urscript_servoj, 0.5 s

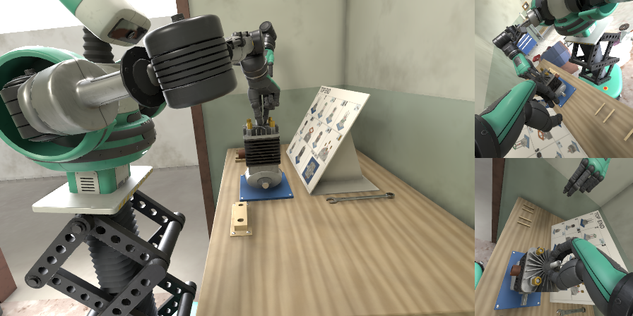R joints 105 26 -85 106 92 -61 14, 421 94 209, -1 0 -100, 37 93 -1, 12, tips 13 35 123, 24 63 125, 6 59 123, -10 40 59, -21 40 54. L joints 113 66 -86 77 132 -110 -83, 442 344 282, 0 0 -100, 34 94 -1, 20, tips 15 -30 124, 24 -65 126, 7 -64 125, -10 -40 66, -21 -39 59. Torso joints 250. Base. Camera 374 -680 347, -4 95 -30, 100 1 -9
servoj([1.8383, 0.4560, -1.4787, 1.8466, 1.6050, -1.0603, 0.2414]) # right
rq_move(224) # right
set_thumb([0.013, 0.035, 0.123]) # right
set_index([0.024, 0.063, 0.125]) # right
set_middle([0.006, 0.059, 0.123]) # right
set_ring([-0.010, 0.040, 0.059]) # right
set_little([-0.021, 0.040, 0.054]) # right
servoj([1.9757, 1.1470, -1.4984, 1.3476, 2.3101, -1.9246, -1.4517]) # left
rq_move(202) # left
set_thumb([0.015, -0.030, 0.124]) # left
set_index([0.024, -0.065, 0.126]) # left
set_middle([0.007, -0.064, 0.125]) # left
set_ring([-0.010, -0.040, 0.066]) # left
set_little([-0.021, -0.039, 0.059]) # left
set_torso([0.250])
set_base([0.000, 0.000, 0.0000])

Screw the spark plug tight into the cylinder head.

servoj([2.0803, 0.2255, -1.6248, 1.9026, 1.2928, -1.4796, 1.6078]) # right
rq_move(255) # right
set_thumb([0.019, 0.046, 0.119]) # right
set_index([0.022, 0.055, 0.123]) # right
set_middle([0.006, 0.057, 0.122]) # right
set_ring([-0.011, 0.042, 0.056]) # right
set_little([-0.022, 0.042, 0.051]) # right
servoj([1.9788, 1.1486, -1.4968, 1.3472, 2.3104, -1.9275, -1.4513]) # left
set_thumb([0.015, -0.030, 0.125]) # left
set_torso([0.249])
